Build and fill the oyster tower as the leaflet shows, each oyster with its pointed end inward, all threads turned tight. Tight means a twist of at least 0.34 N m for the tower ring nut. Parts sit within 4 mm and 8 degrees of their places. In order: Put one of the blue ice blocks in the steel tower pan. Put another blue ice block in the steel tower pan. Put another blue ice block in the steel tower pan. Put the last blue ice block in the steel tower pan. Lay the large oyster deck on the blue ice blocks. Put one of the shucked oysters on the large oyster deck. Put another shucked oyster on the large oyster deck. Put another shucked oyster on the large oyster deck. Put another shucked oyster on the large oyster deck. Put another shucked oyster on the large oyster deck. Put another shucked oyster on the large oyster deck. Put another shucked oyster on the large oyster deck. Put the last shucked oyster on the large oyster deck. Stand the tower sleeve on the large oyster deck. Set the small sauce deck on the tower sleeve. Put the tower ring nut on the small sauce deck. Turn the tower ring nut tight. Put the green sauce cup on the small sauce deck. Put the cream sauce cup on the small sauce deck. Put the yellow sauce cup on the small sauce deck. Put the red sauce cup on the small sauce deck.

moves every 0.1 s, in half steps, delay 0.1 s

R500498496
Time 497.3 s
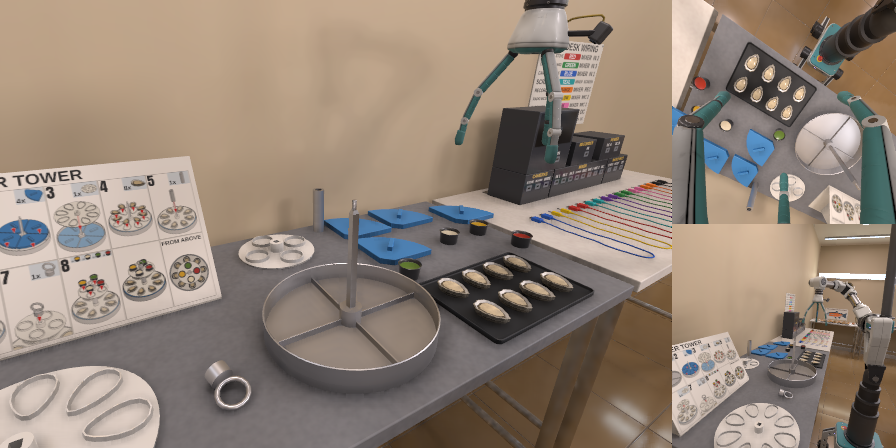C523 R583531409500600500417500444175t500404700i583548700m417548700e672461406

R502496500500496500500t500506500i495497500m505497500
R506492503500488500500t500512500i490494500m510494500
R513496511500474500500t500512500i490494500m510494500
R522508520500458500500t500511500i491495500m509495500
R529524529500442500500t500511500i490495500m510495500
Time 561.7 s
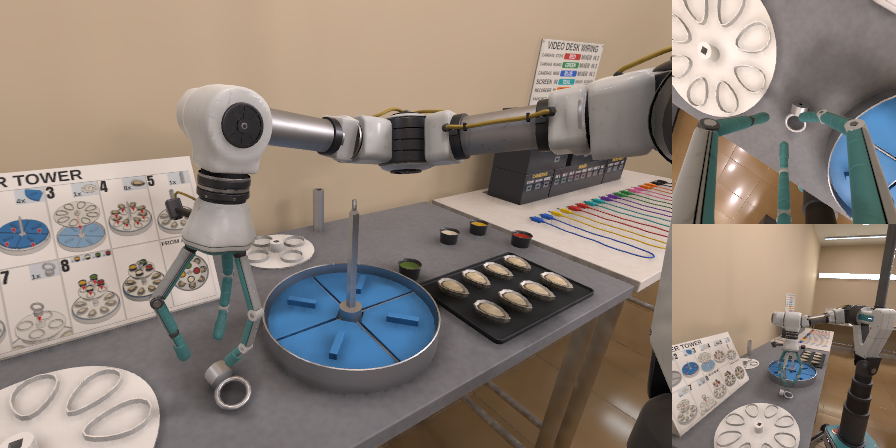C523 R463589345485598487590519539052t500468700i528516699m472516700e537534415

R447502475477600492500
R449504473477600492500
R447504473477600490500
R449504475475600490500
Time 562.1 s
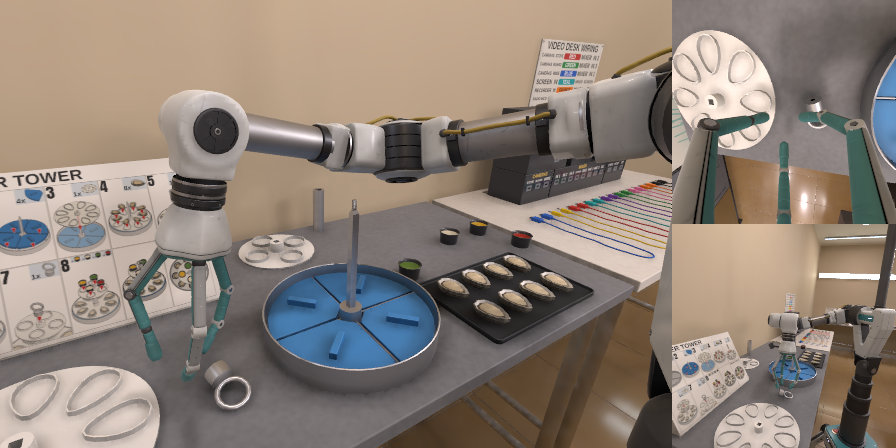C523 R454589341482597484598516486052t500468700i528516699m472516700e534536409

R449504475475600490500
R447506475475600490500
R447506473473598489500
R447506473473598487500e483522453
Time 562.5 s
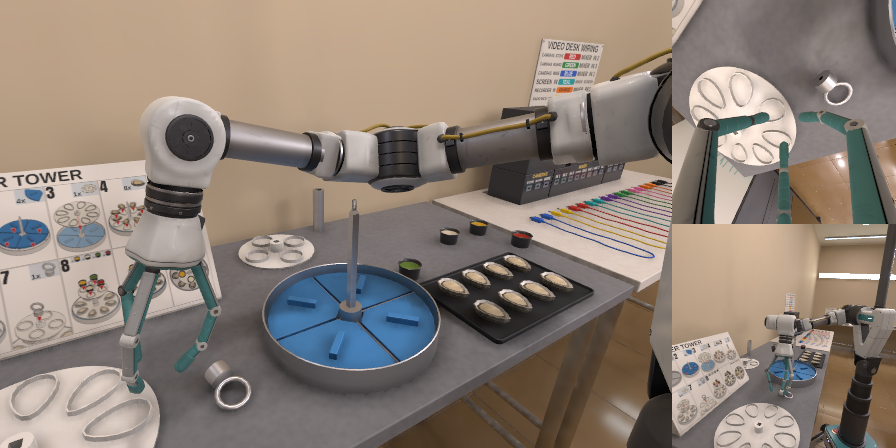C523 R446590337479596481577505437052t500468700i528516699m472516700e531539403

R445504473471598487500
R445506471471598487500
R443506472470598485500
R443506472470598485500
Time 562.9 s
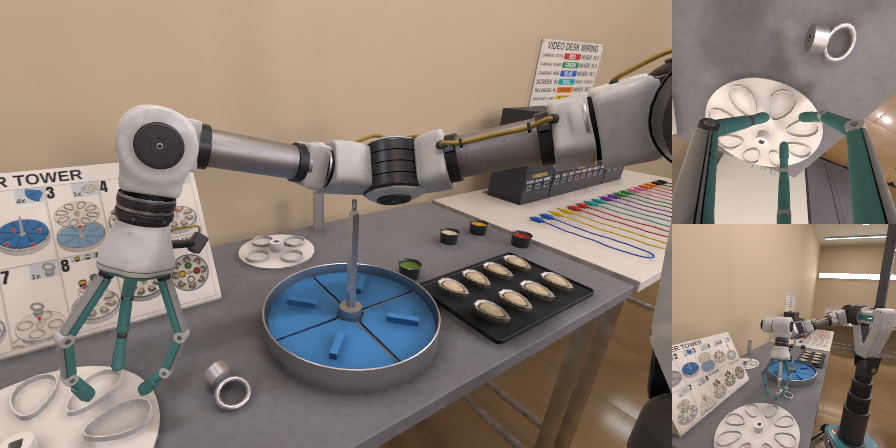C523 R437591333476595478536488407052t500468700i528516699m472516700e528541396

R441506472468596483500
R440510464468596483500
R436518458466596481500
R495504492502498500500 B500500500
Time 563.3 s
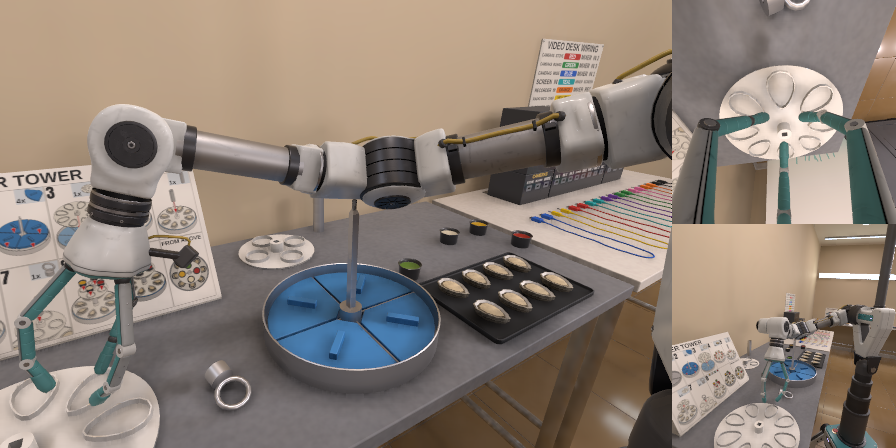C523 R428590332472593476486471405052t500468700i528516699m472516700e525540388

B500500500
R512500499510474503500
R512500501
hold
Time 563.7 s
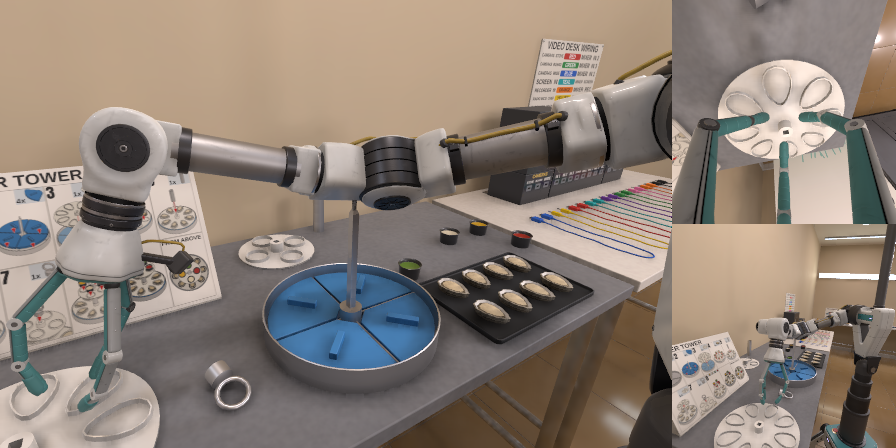C523 R430590331473593477495474403052t500468700i528516699m472516700e525540388

R496502498500500500500
hold
Re501492510
hold
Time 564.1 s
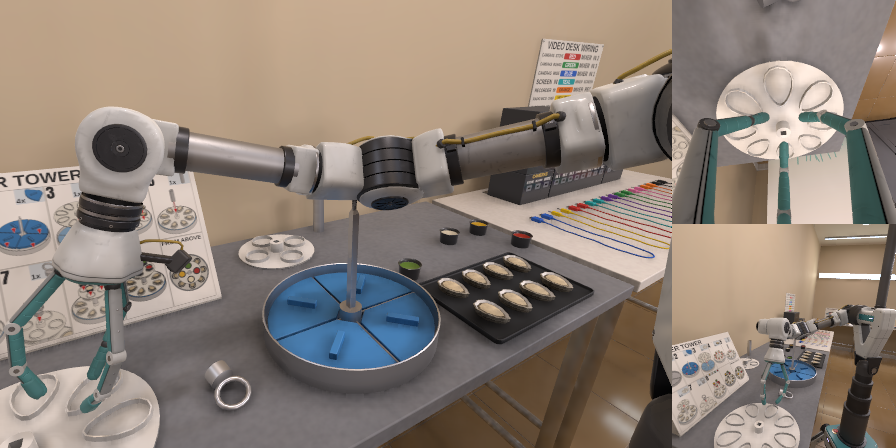C523 R429591330473593477495475403052t500468700i528516699m472516700e525540389

hold
R500498502500500500500e500502500
hold
Re500498500
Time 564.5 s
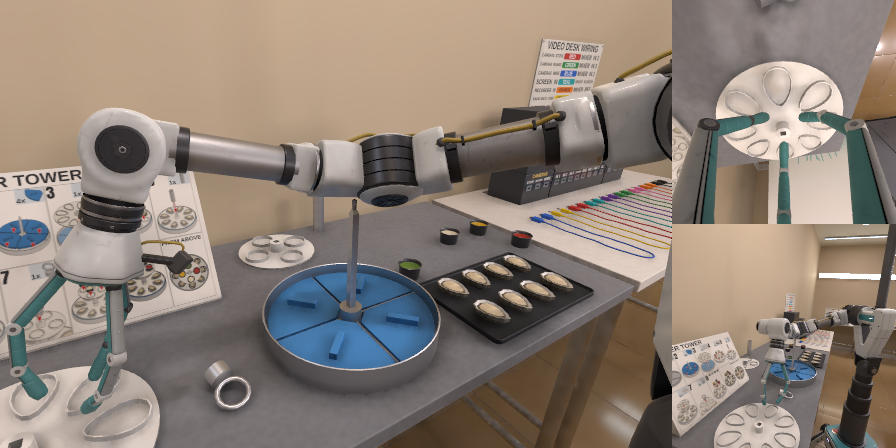C523 R429590331473593477495475403052t500468700i528516699m472516700e526539391

Re497476510
R500502498e494452521
Re493436527
Re493430527
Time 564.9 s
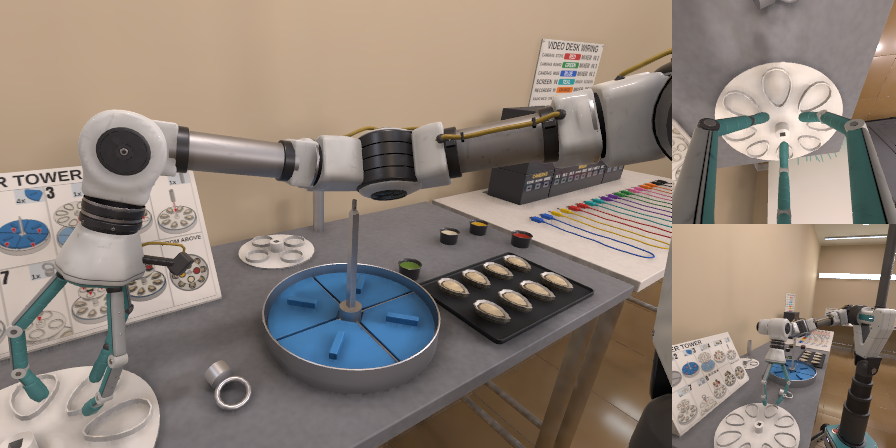C523 R429591331473593477495475403052t500468700i528516699m472516700e525534393

Re492426523
Re492426517
Re493428511
Re492430505
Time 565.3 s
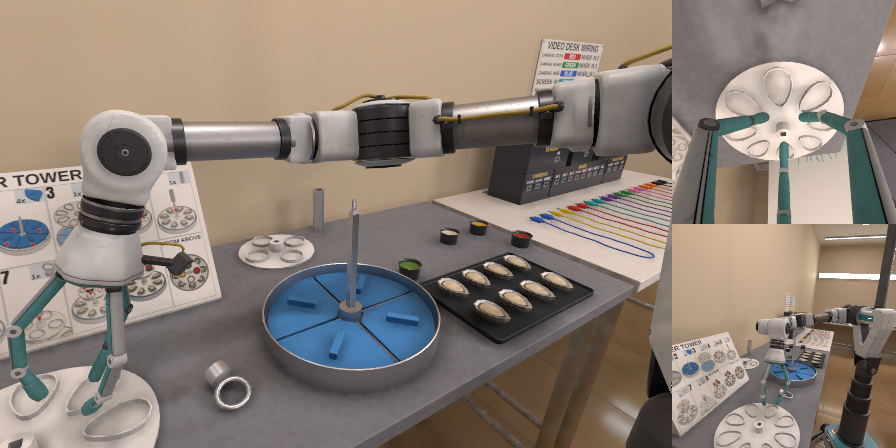C523 R429591331473593477495475403052t500468700i528516699m472516700e524523396

Re494430503
Re494430497
Re495438494
hold
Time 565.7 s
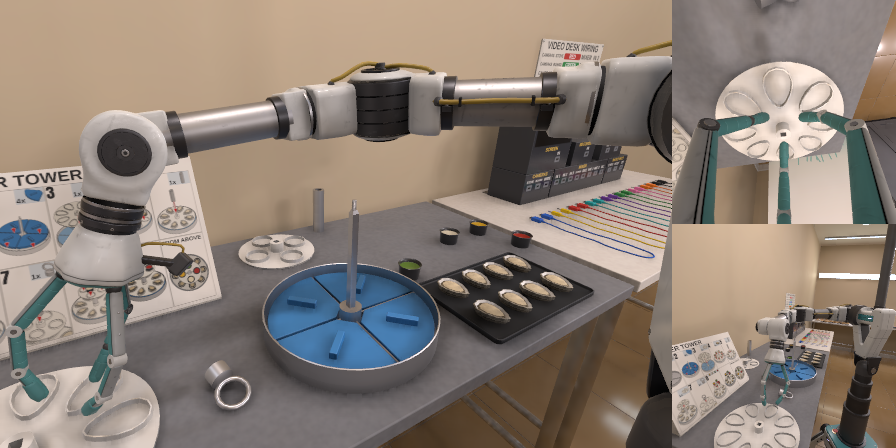C523 R429591331473593477495475403052t500468700i528516699m472516700e523512396

hold
hold
hold
hold
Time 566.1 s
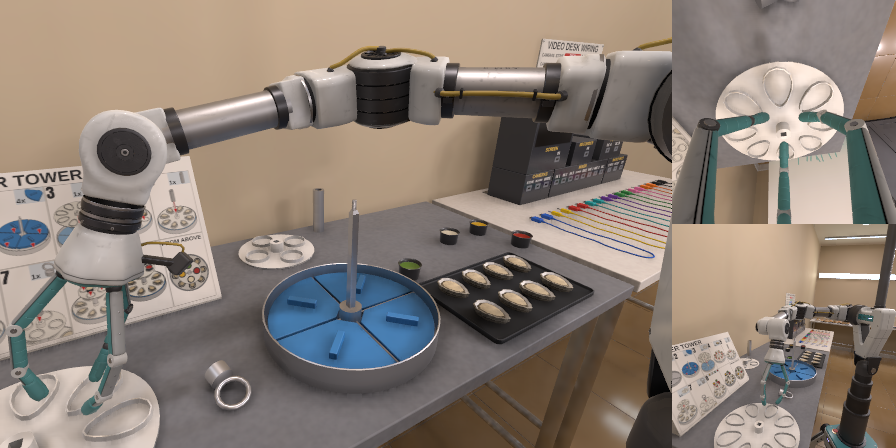C523 R429591331473593477495474403052t500468700i528516699m472516700e523509396

R500490496498508498500
R493482495494518497500
R481480488487532493500
R470486481483544492500
R457500474479560488500
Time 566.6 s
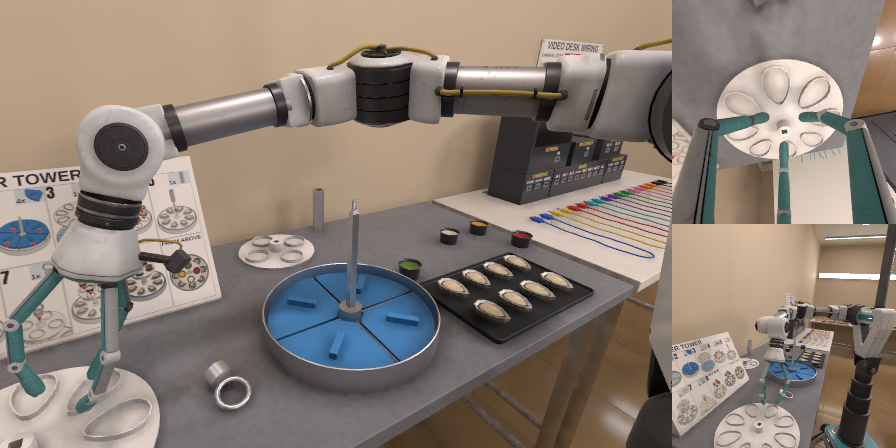C523 R428589330472593476485471406052t500468700i528516699m472516700e522509394

R449512471475570486500
R447522469472574485500
R449526471473570487500
R457522474479558488500
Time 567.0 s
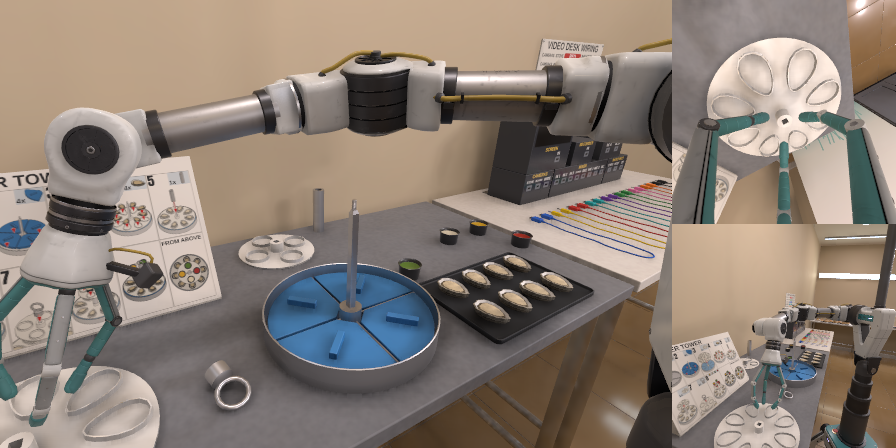C523 R420591326471592474451462422052t500468700i528516699m472516700e519513385

R468518479483542492500
R479510486489526495500
R489506491494516499500
R496502496498508500500
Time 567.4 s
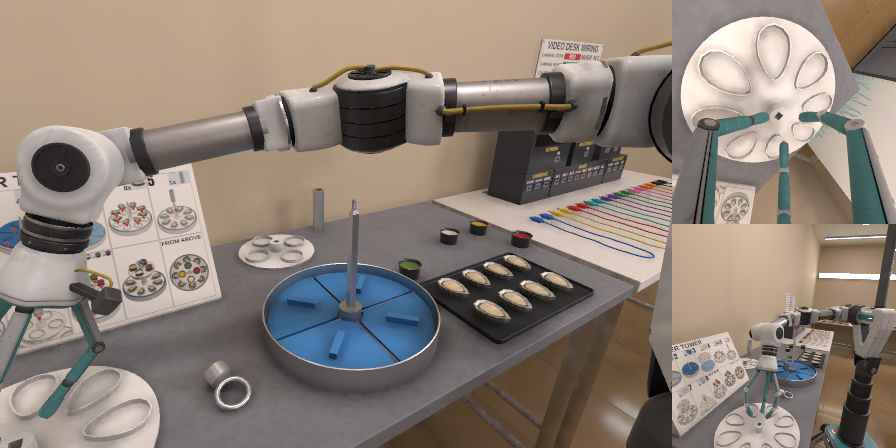C523 R415594323470591472433459438052t500468700i528516699m472516700e518516379

hold
hold
hold
R502512498
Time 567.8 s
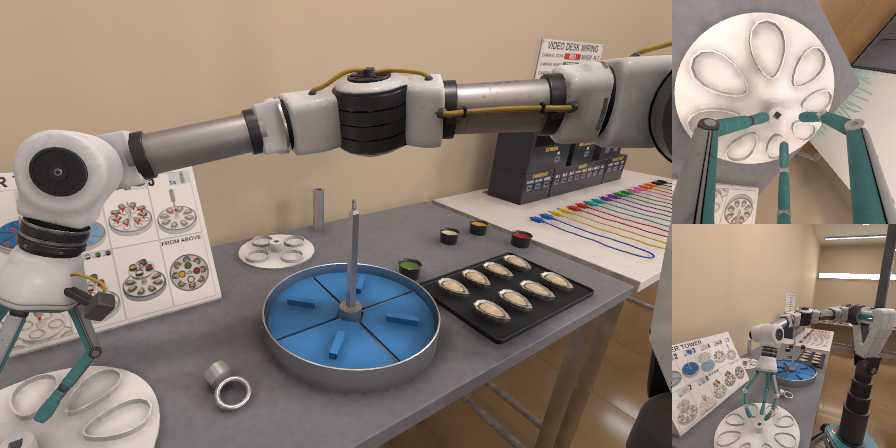C523 R414594323469591472432458440052t500468700i528516699m472516700e518516379

R502528498
R502546496
R502554496
R502552496
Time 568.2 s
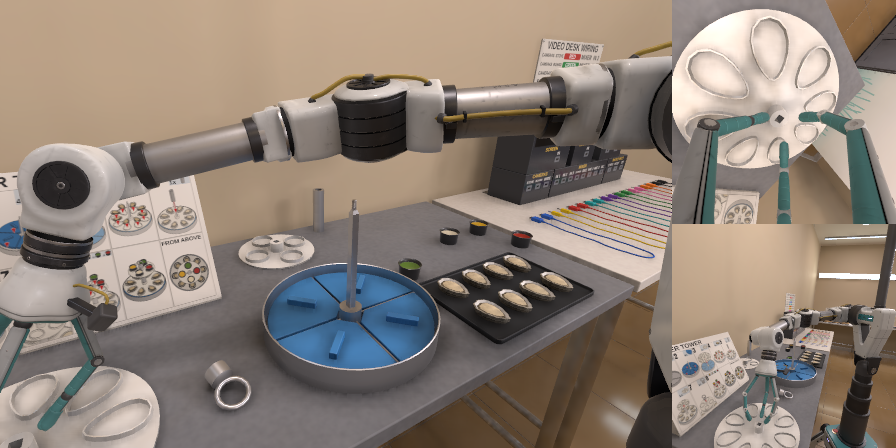C523 R414600322469591472431458440052t500468700i528516699m472516700e518520378

R502542498
R502526498
hold
hold
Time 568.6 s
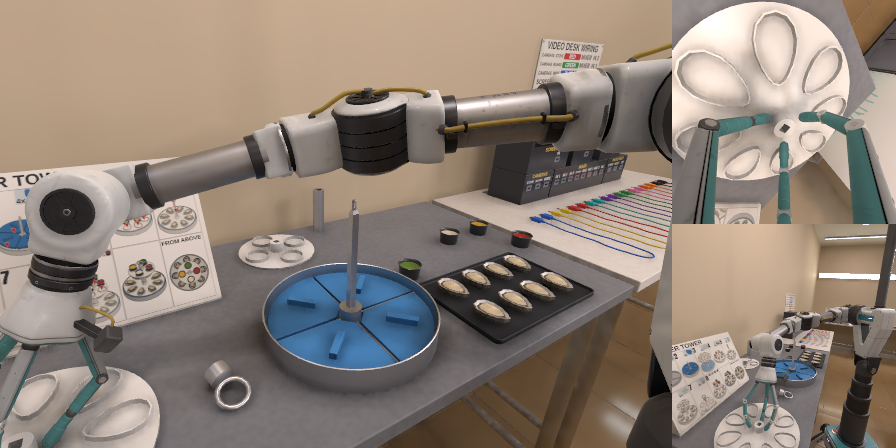C523 R414604322469591472432458440050t500470699i528516699m472516700e518523377

Rt500501500i498499500m503498499
Rt500504500i496498500m505497499
Rt500503501
Rt500503501i496498500m504498500
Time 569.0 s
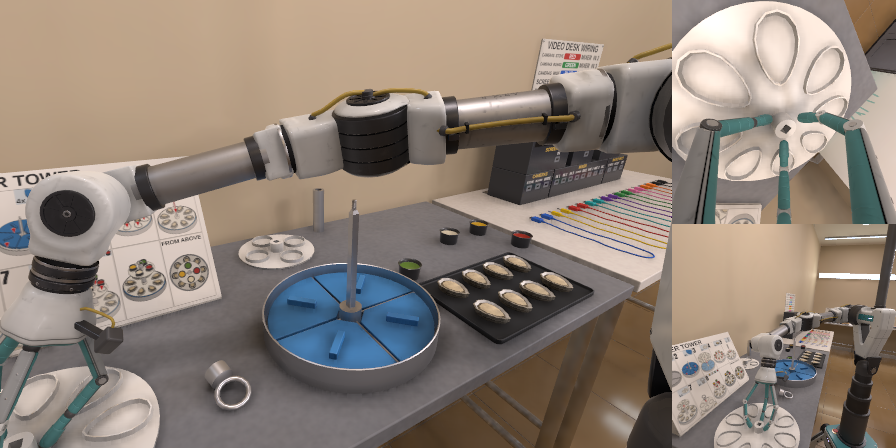C523 R414605323469591473431459440041t500475698i525515699m476514699e518523376

Rt500498501i496497500m504498500
Ri496497500m504498500
Ri496498500m504498500
Ri496498500m503498500
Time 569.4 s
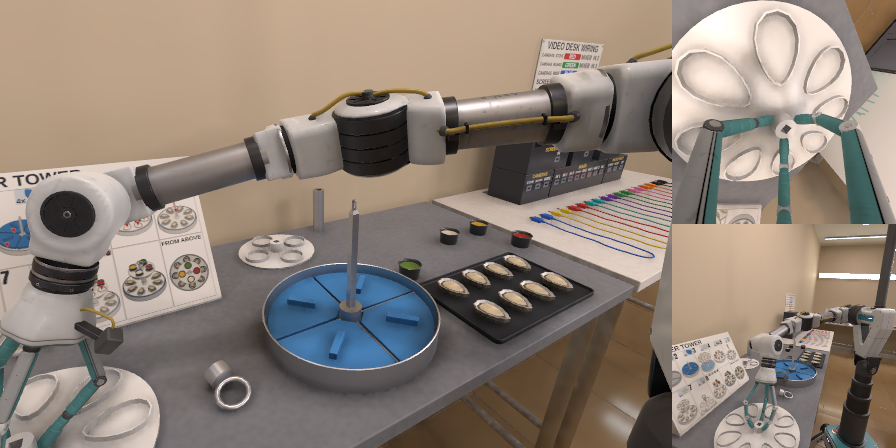C523 R414605323469591473432458440034t500475699i520512700m482511699e518523376

Ri499500500m503498501
Rt500499501i498499500m501500500
Rt500510497i485492495m513492495
Rt500521493i472484488m526485488
Rt500528490i464479483m535480483
Rt500526491
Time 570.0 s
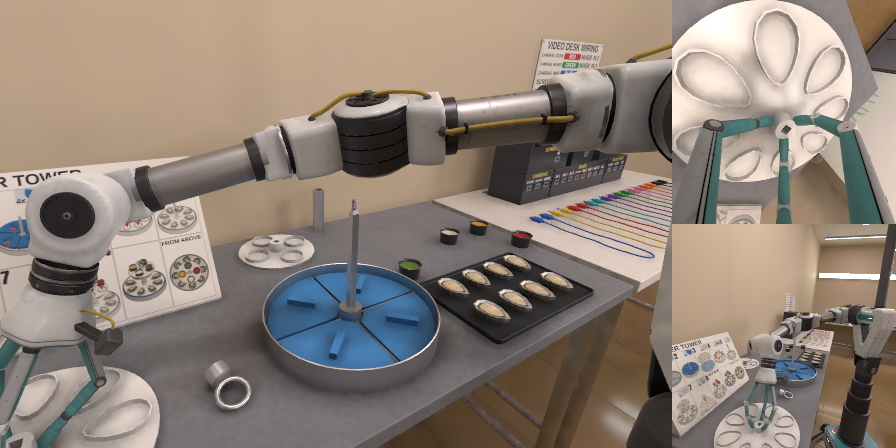C523 R414605323469591473431459440029t500479697i518512699m484509699e518523376

R502496496i465478483
R502482496
R502462498
R508438501500498502500
R515418509502492502500
R534404519504484500500
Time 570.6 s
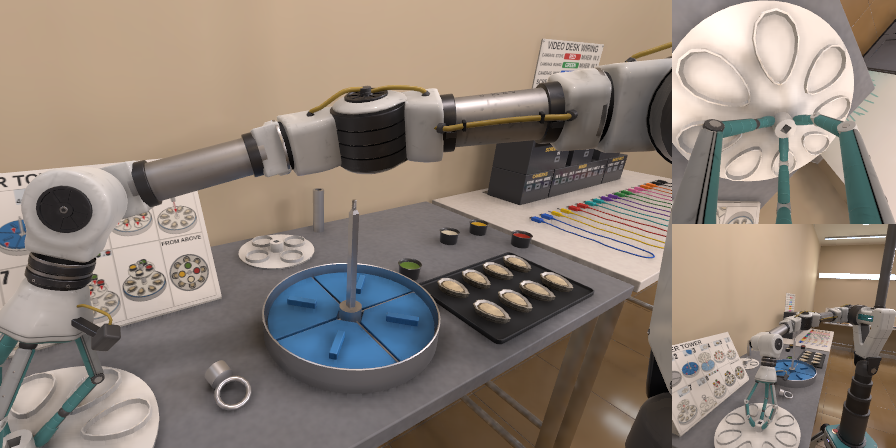C523 R414601323469591473432459440028t500478698i519511699m484508699e518519380

R547398529506478497500m533484484
R560398538508472497500
R569400545510468497500
R575404547510464497500
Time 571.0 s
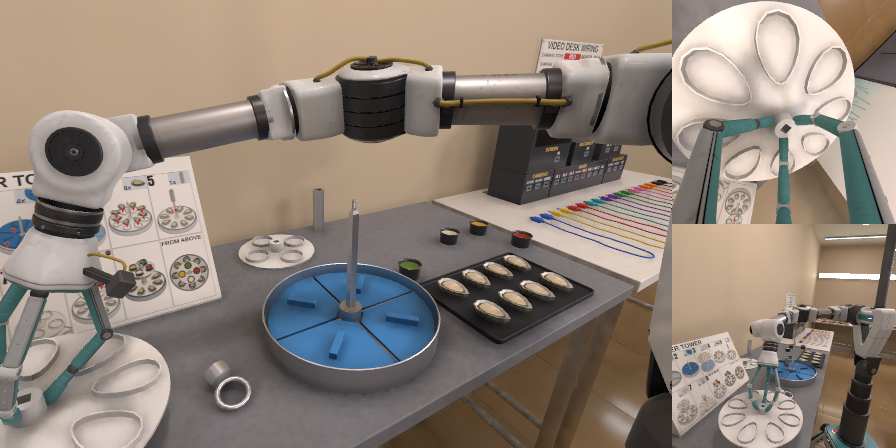C523 R421587327472592472439461431028t500478698i519511699m484508698e521509390

R577406549510462497500
R577408549510460495500
R579410550510458495500e534448559
R579414550508458495500e536448557
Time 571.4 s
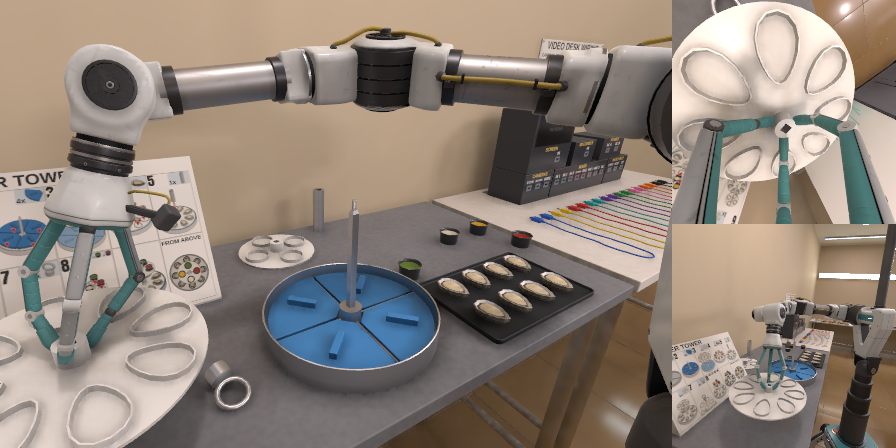C523 R432573335479594473454466418028t500478698i519511699m485508698e526500402

R582416552508456495500e536456555
R584418554508456495500e540460554
R584420554506454495500i464478483m534484485e540466554
R586424554506454495500
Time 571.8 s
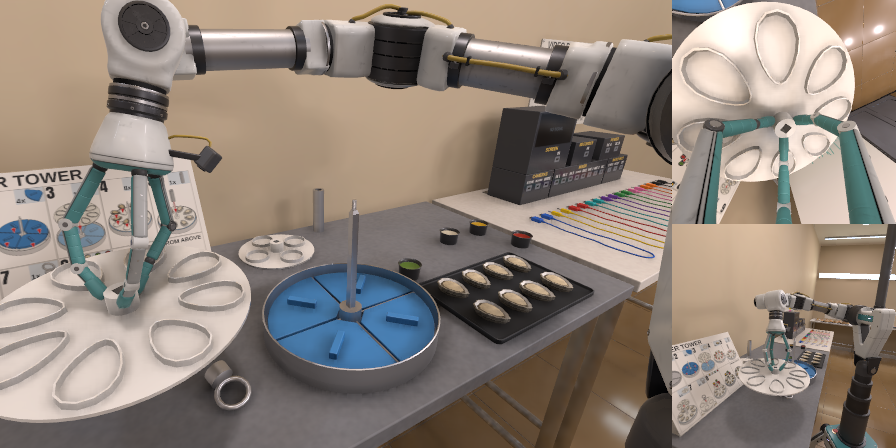C523 R445561343487595473473470409028t500478698i519511699m485508698e532493411

R586426554503454494500
R588428556503452494500
R588432557501452494500
R590434557502452496500
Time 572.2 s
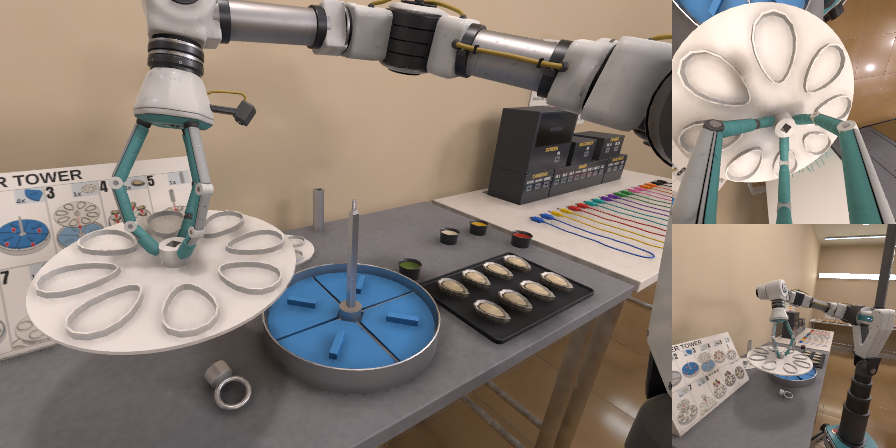C523 R459551352496596472496472404028t500478698i520510699m485509699e539488419

R592438559500454496500
R594442559500454496500
R595446561500456496500
R597450561497456494500
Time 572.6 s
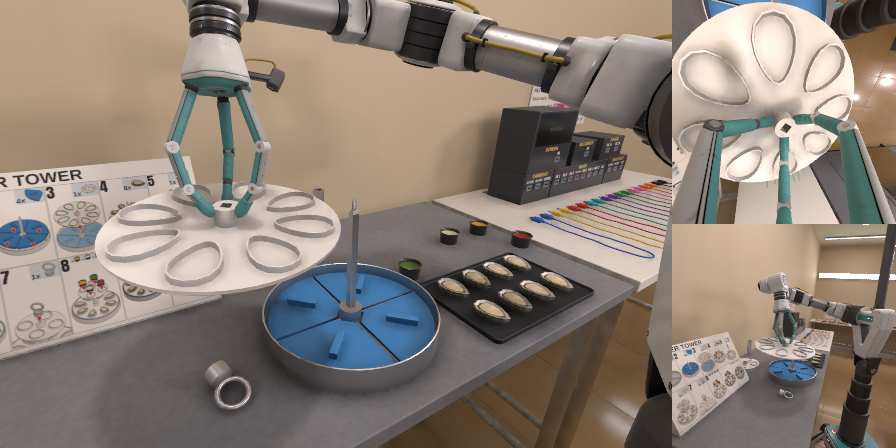C523 R473542362504596472519472406028t500478698i520510699m486509699e547486427

R597456561497456494500
R599460562495458494500
R599468564495458494500
R601476564495460494500t500524492i463480482m532484484
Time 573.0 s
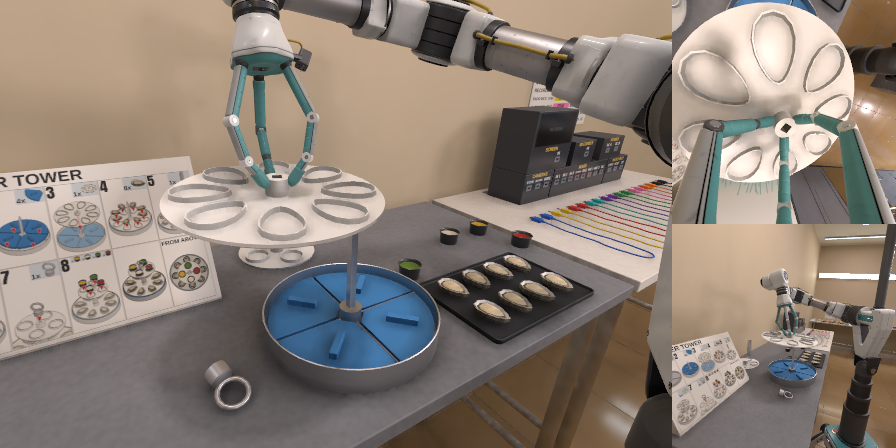C523 R488536372513595473539470413028t500478698i520510699m486509699e557486435

R601486564494462497500
R599502560494466497500e575518549
R592516557494468497500
R571528543496474496500
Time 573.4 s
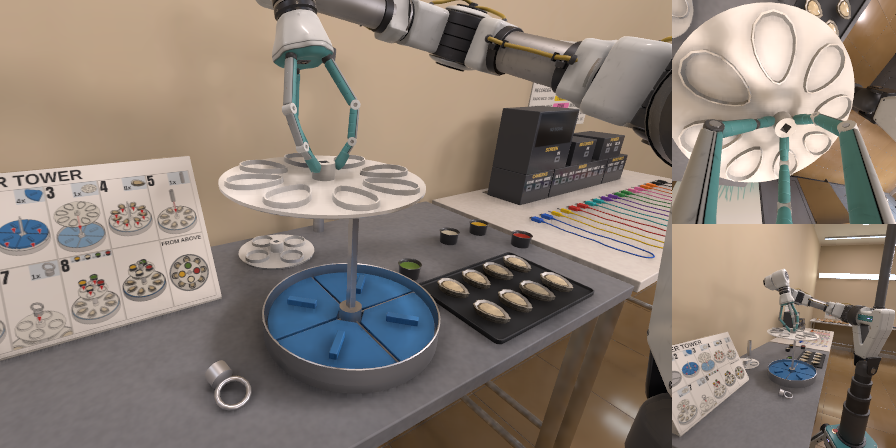C523 R504535382519594473555467423028t500478698i520510699m486509698e568489443

R547534527498480496500
R525528514
R512516503500492498500t501524492i462480481
R506504499
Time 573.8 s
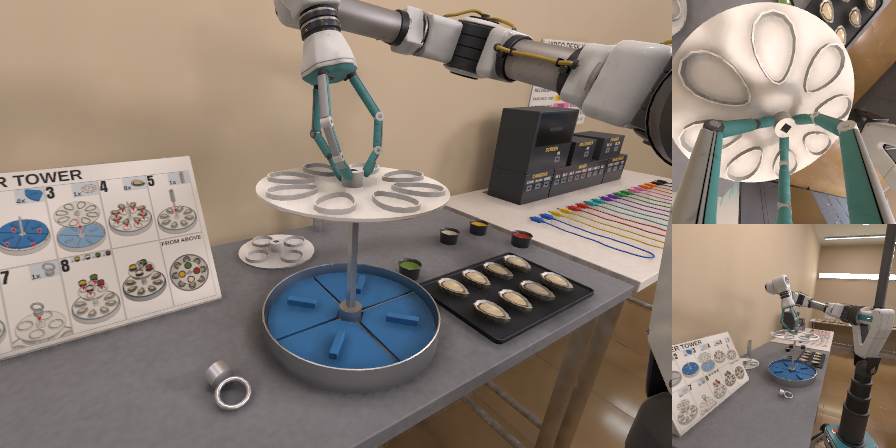C523 R512541388524593473562464430028t500478698i520510699m486509698e572492446

hold
hold
hold
R499500492502504500500
R497508488504506500500
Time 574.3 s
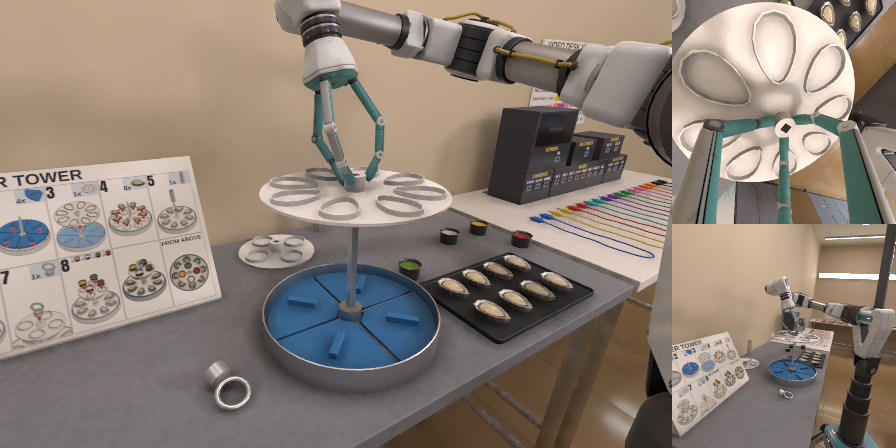C523 R512541388524593473563464431028t500478698i520510699m485509698e572492446

R497516488504506500500
R499520492
R500520496
R502522498
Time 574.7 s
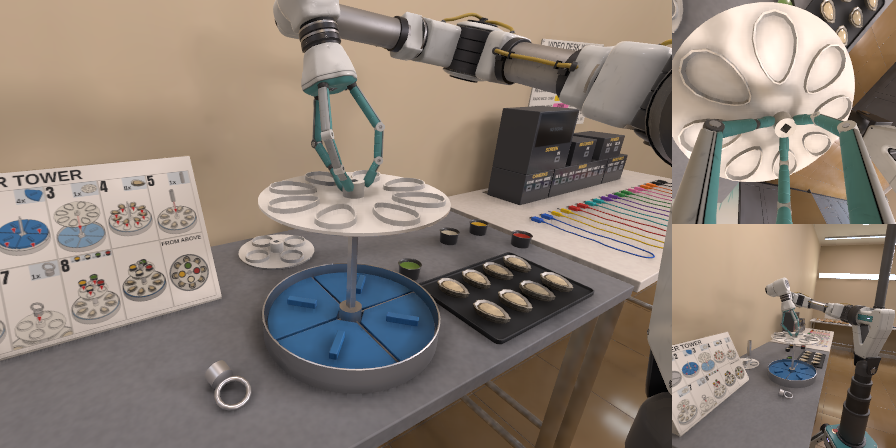C523 R511545387524594474561465429028t500478698i520510699m485509698e572493446

R502522496
R502522496
R502522496
R500524498
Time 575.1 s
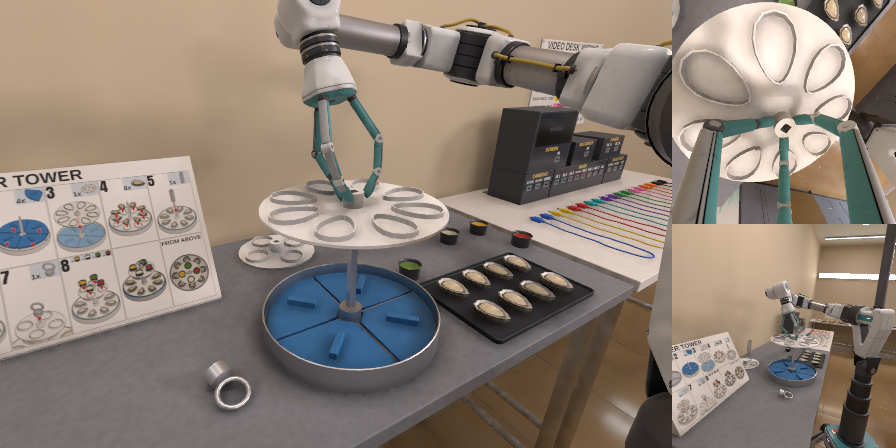C523 R512549387524594474561465429028t500478698i520510699m485509698e572495446

R500530498
R500540498
R500556496t501523493i462480482m532485485
R500570496
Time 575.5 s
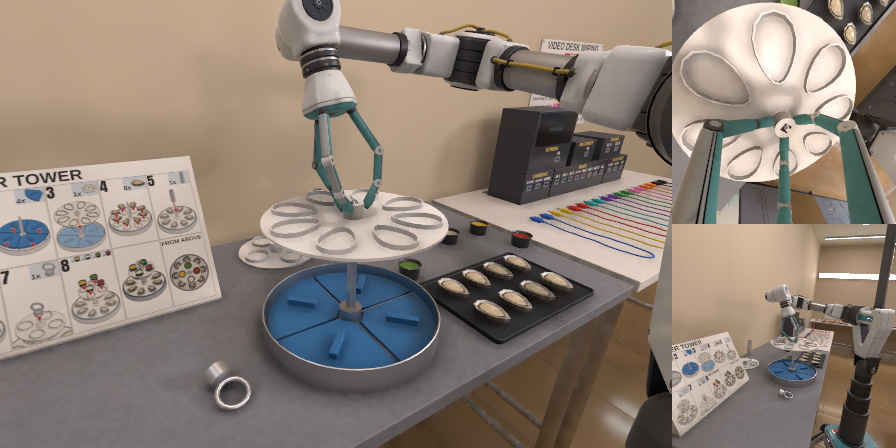C523 R512554387524594474561465429028t500479697i520510699m486509698e572498447

R500580496
R500586498e502536504
R500588498e507536505
R500592498e504538504
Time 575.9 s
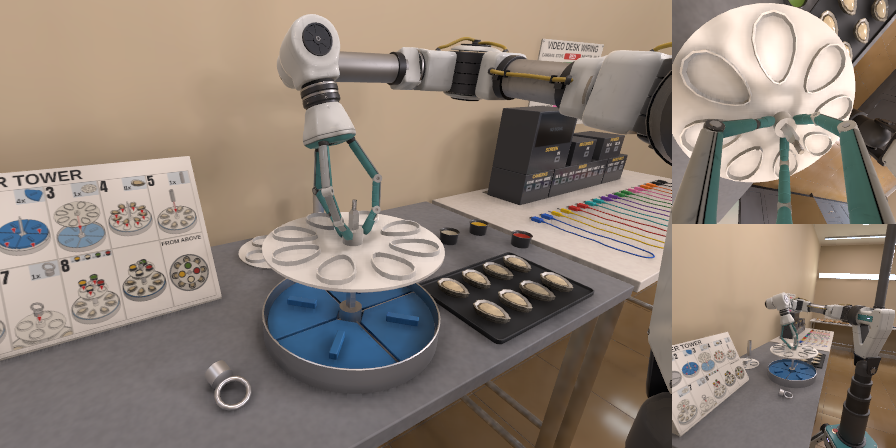C523 R512567387524594474561465429028t500479698i520510699m486509698e573504447

R500592496e504542504
R500590496e502542502
R500586496e500540500
R500580496e498536498
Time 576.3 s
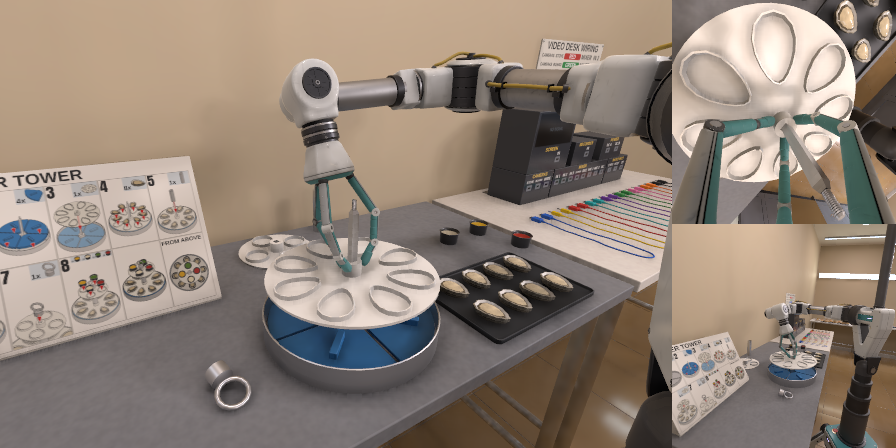C523 R512582387524594474561465429028t500479698i520510699m486509698e572510447

R500566496
R500552496t501517495i470485488m524488490
R500532496t500506498i490495497m508496497
Rt500499500i501500500m499500500
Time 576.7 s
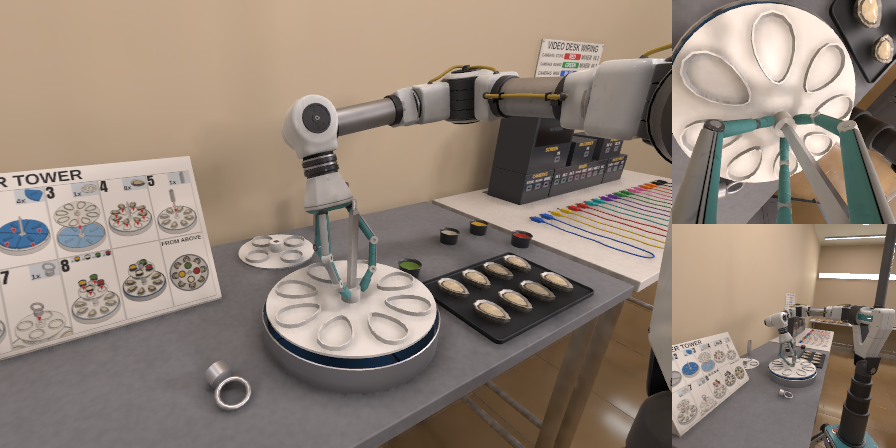C523 R512593387524594474561465429028t500478698i520510699m486509699e572514447

Rt500499500i501501500m499501500
Rt500498500i501500500m498501500
Rt500498500i500501500m498501500
Rt500494500i504503499m494503500
